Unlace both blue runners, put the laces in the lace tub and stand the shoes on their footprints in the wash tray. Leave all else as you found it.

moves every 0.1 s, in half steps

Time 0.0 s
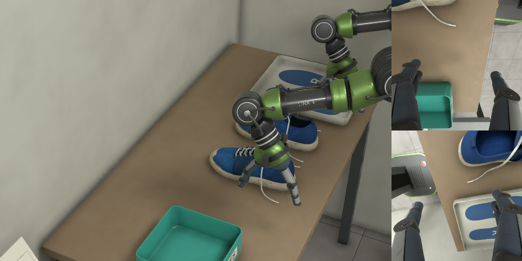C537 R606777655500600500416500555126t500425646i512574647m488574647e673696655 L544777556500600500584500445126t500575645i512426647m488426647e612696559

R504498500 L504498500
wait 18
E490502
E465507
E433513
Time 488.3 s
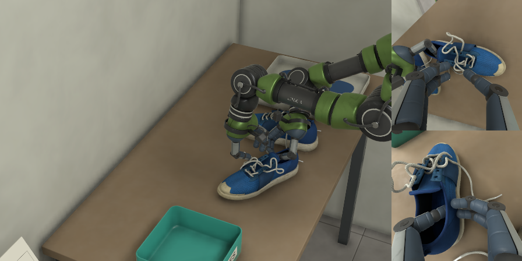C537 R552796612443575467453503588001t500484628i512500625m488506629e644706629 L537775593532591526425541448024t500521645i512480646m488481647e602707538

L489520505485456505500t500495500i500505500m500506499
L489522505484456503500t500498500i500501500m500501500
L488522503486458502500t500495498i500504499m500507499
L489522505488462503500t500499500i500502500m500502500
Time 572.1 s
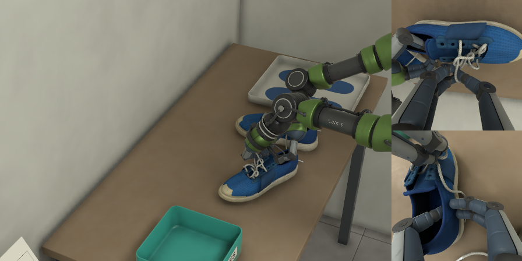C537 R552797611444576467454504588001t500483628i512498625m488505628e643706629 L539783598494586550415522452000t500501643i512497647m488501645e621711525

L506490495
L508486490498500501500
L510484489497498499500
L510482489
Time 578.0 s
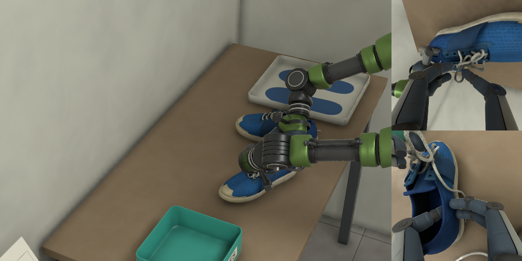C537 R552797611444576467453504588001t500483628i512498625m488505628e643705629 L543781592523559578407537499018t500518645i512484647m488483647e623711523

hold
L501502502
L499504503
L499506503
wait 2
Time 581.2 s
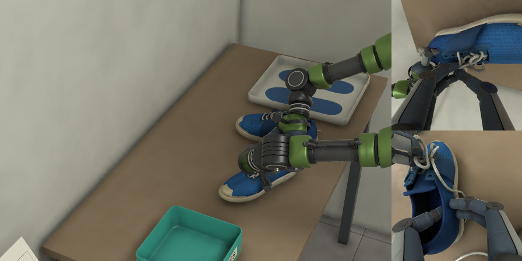C537 R552797611444576467453504588001t500483628i512498625m488505628e643705629 L543781592523559578407537499000t500505645i512495647m488498646e622711523

L502500504497498499500
L502500505493496499500
L506500508488496499500
L507500510485494500500
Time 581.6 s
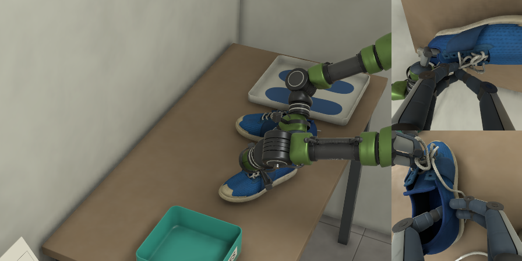C537 R552797611444576467453504588001t500483628i512498625m488505628e643705629 L543782593522562576407538496000t500505645i512495647m488498646e623711523

L505500511482494499500
L503500512479492498500
L499498513479492496500
L499498513479492496500
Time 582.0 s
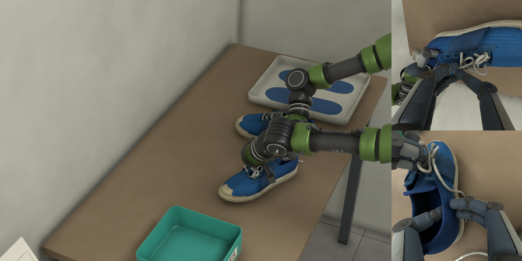C537 R552797611444576467453504588001t500483628i512498625m488505628e643705629 L544782594520570569408538488000t500505645i512495647m488498646e623711523

L498498510484494498500
hold
L497498503496498500500
hold
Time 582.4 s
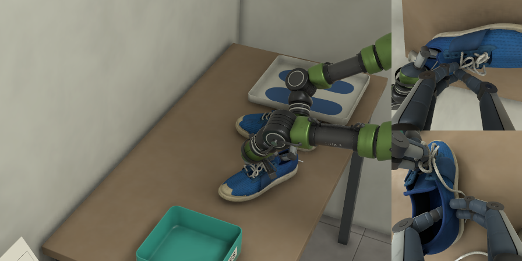C537 R552797612444576467454504589001t500483628i512498625m488505628e643706629 L543782595519573565409538484000t500505645i512495647m488498646e623711523

L499498503
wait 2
L500498504500502500500
L501496506498506501500
L502494505498510501500
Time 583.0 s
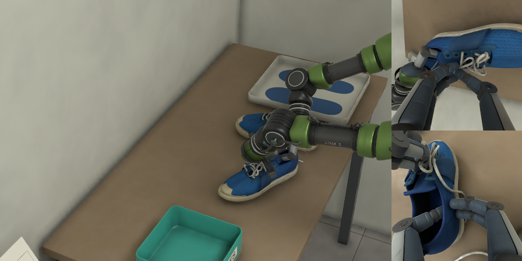C537 R552797612444576467454504589001t500483628i512498625m488505628e643706629 L543782595519574565409538484000t500505645i512495647m488498646e622711524

L503494507496512500500
L501494508496514500500
L502494510496512500500
L501494508498510501500
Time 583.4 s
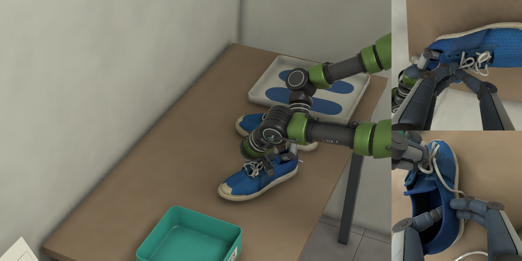C537 R552797612444576467454504589001t500483628i512498625m488505628e643706629 L544781595523575562408538489000t500505645i512495647m488498646e621711524

hold
hold
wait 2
L498494505
L499494507
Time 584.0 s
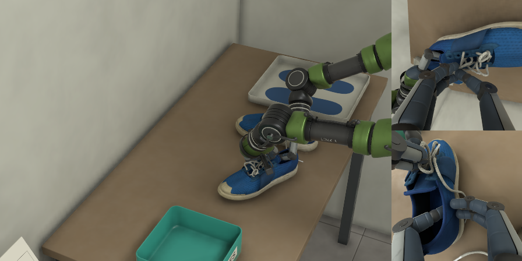C537 R552797612444576467454504589001t500483628i512498625m488505628e643706629 L544781596525576560408537491000t500505645i512495647m488498646e620711525

L497492508
L498492510
hold
hold
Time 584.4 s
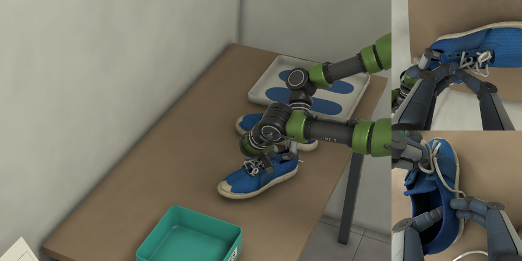C537 R552797612444576467454505589001t500483627i512499625m488505628e643706629 L544781596525576560408537491000t500505645i512495647m488498646e620711525

hold
hold
L498494501507498501500
L498492496512496501500
L499490492516494502500
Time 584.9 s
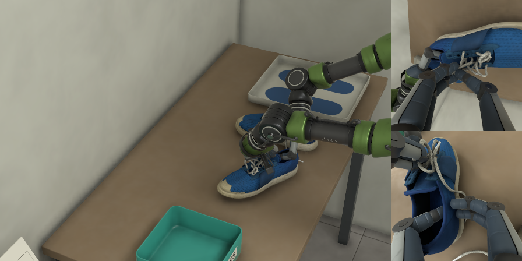C537 R552797612444576467454505589001t500484627i512499625m488505628e643705629 L544780596524575562408537491000t500505645i512495647m488498646e621711524

L497488488519494503500
L497488488521492502500
L499488487521492502500
L498488486519490503500
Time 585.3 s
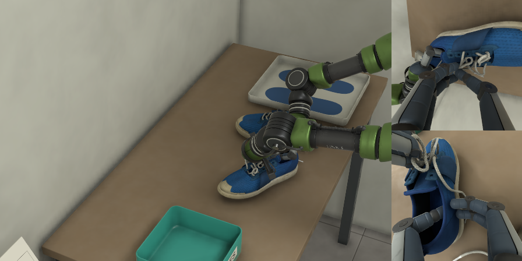C537 R552797612444576467453504588001t500484627i512499625m488505628e643705629 L544779594521569569408538491000t500505645i512496647m488498646e624711523

L497490484517486503500
L497490484517484503500
L497492484516484502500
L497492484516484502500
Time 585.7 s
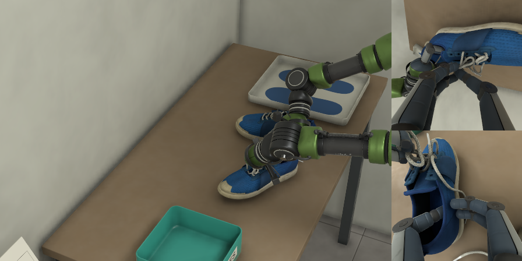C537 R552797612444575466453504588001t500484627i512499625m488505628e643706629 L544778592515563577408537487000t500505645i512496647m488497646e628711521

L497492484514486502500
L499490487510490502500
hold
hold
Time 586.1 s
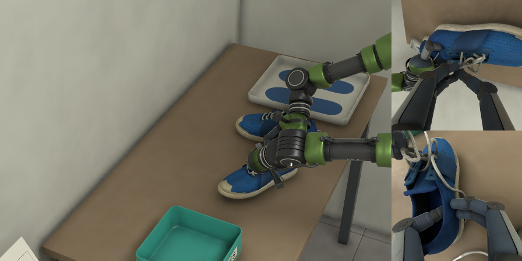C537 R552797612444575466453504588001t500484627i512499625m488505628e643706629 L544778590510558581409538484000t500505645i512496647m488497646e631711520

hold
hold
L495496502499498498500
L492498506497496497500
L490498511493494499500
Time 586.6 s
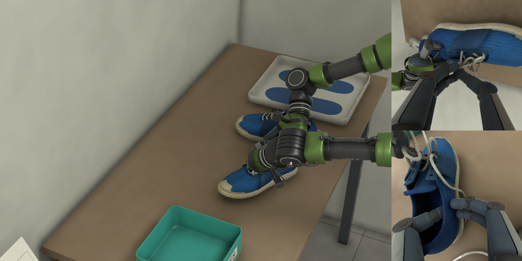C537 R552797612443575466453504588001t500484627i512499625m488505628e643705629 L543777591509559581409538482000t500505645i512496647m488497646e631711520

L490500511490494498500
L489500514490494498500
L489500514490494498500
L487502515488492497500
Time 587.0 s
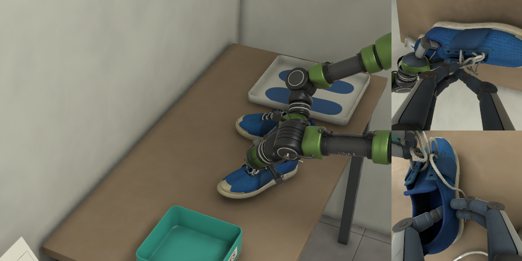C537 R552797612444575466453504588001t500484627i512499625m488505628e643705629 L542778592507562578410538478000t500505645i512496647m488497646e630711520

L488504517487492495500
L490504516484492494500
L490506516484492494500
L490506516481494493500
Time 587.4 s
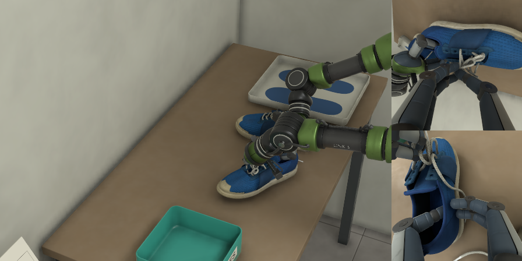C537 R552797612444576467454505589001t500484627i512499625m488505628e643705629 L541780594506569572413539470000t500505645i512496647m488497646e627711521

L490506518480498494500
L492506517478506495500
L497506517478512495500
L498502514482510495500
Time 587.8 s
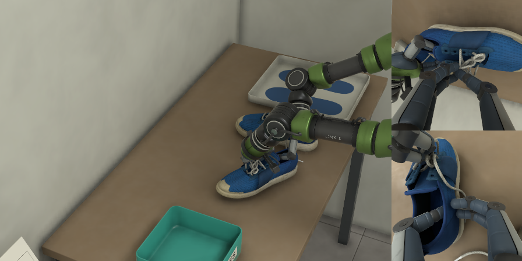C537 R551797612444576467455505589001t500484627i512500625m488506628e643705629 L540781596511576564414539468000t500505645i512496647m488497646e622711524

hold
L498498505
hold
hold
L502502495507500501500
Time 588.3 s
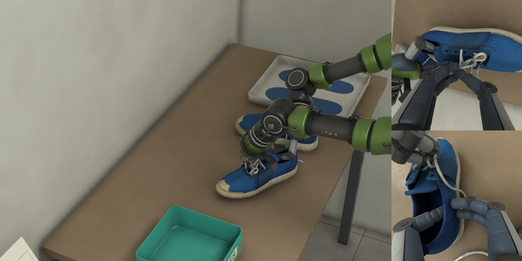C537 R551797612444576467455505589001t500484627i512500625m488506628e643705629 L541781597513578561414539468000t500505645i512496647m488497646e620711525

L505506487512498501500
L506506480520496500500
L505504478525496497500
L503502477530494498500
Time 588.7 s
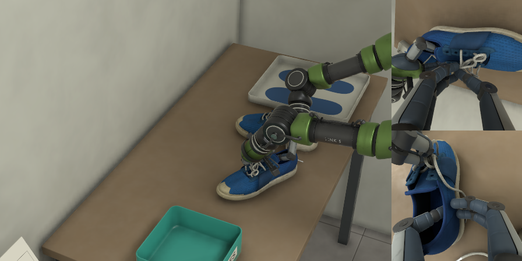C537 R551797611444576467454504589001t500484627i512499625m488506628e643705629 L541781595512573568414542470000t500505645i512496647m488497646e623711523

L502502479531494497500
L500502480532494494500
L500502480532492494500
L498502481532490494500
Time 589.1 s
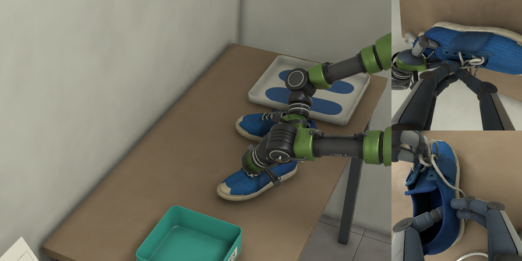C537 R551797611443576467454504589001t500484627i512499625m488506628e643705629 L541781592511561579416548475000t500505645i512497647m488497646e625711522

L498504481532488494500
L497504484532486492500
L497504484532486492500
L500504485530484493500i500521488
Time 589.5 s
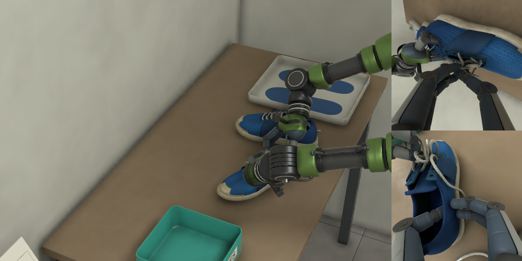C537 R551797611443576467454504588001t500484627i512499625m488506628e643705629 L540781589507543590420556479000t500505645i512497647m488497646e626711522

L501506487528482494500
L501506488528480494500
L501506488526480495500
L500504491518484496500
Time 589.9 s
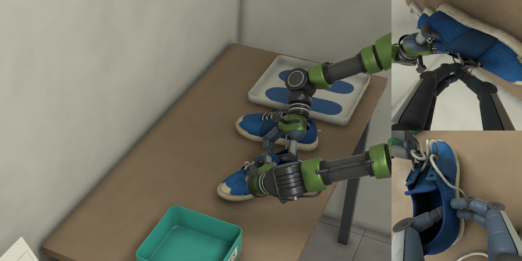C537 R551797611443576467454504588001t500484627i512499625m488506628e643705629 L540782587499529596424562481000t500505645i512498647m488497646e627711522

hold
L499500498504496498500
hold
L501500502
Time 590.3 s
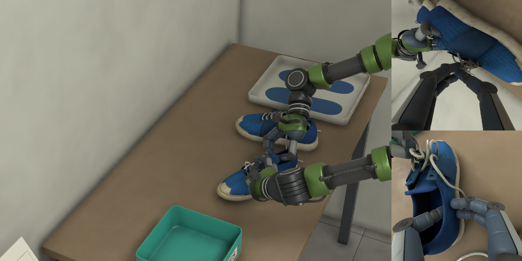C537 R551797611443576467454504588001t500484627i512499625m488506628e643705629 L540782587495524597426564480000t500505645i512498647m488497646e627711522

hold
R506518499t500508496i500498499m500495498
R506512499t500501500i500499500m500499500
R506508499t500499500i500502500m500501500
R504504498t500498500i500503500m500503500
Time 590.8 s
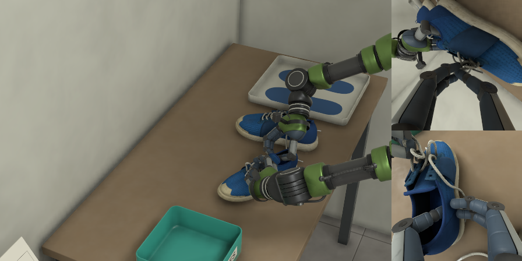C537 R551797611443576467454503589002t500483628i512499625m488506628e643706628 L540782587495524597426564480000t500505645i512498647m488497646e627711522

R504502498t500497499i500505500m500505500
Rt500494500i500511502m500510501
R507496497t500493501i500515504m500510502
R515486493t500492502i500514504m500508502
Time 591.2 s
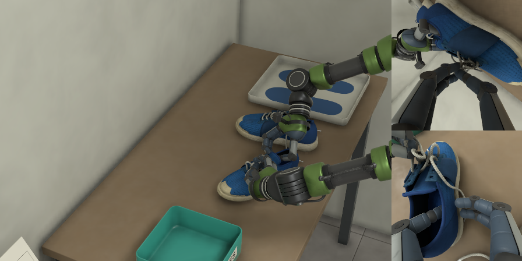C537 R551797611442575468453501588016t500478628i512508627m488514629e645706628 L540782587495525597426564480000t500505645i512498647m488497646e627711522

R523474492t500494502i500510503m500505501
R527460492t500495502
R530448493500498504500t500500501
R528436490501498506500t500505500i500502501
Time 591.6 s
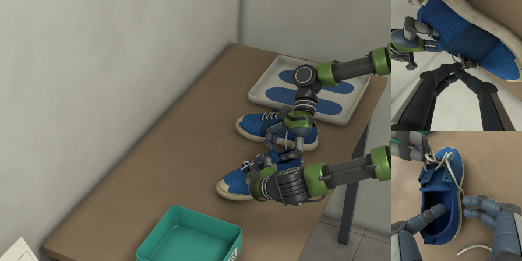C537 R554793610441574469453499588029t500471630i512518630m488518630e654709626 L540782587495524597426564480000t500505645i512498647m488497646e627711522

R523428487500496511500t500508500
R518420481502494514500
R513430481500494515500t500504500
R509452485
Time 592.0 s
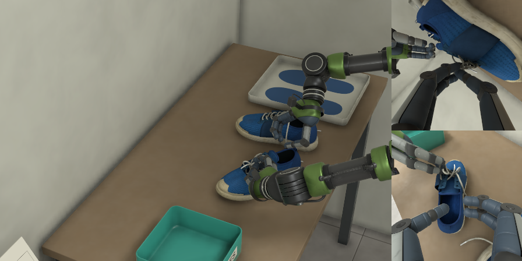C537 R558780608437571468451496587023t500479630i512519630m488519630e664710623 L540782587495524597426564480000t500505645i512498647m488497646e627711522

hold
hold
hold
hold
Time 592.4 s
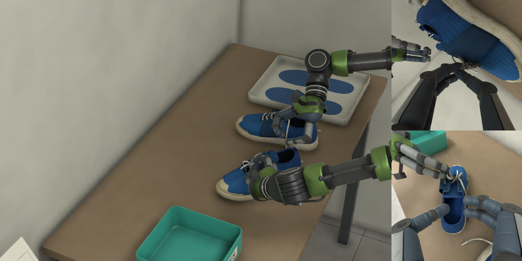C537 R558777607436569467450495586022t500479630i512519630m488519630e665711623 L540782587495524597426564480000t500505645i512498647m488497646e627711522

R495504485502498504500t500505499i500496500m500496500
R487506471501498506500i500495500
R481510458502496510500t500505499m500496500
R479510453500496511500t500505500i500495500m500496500
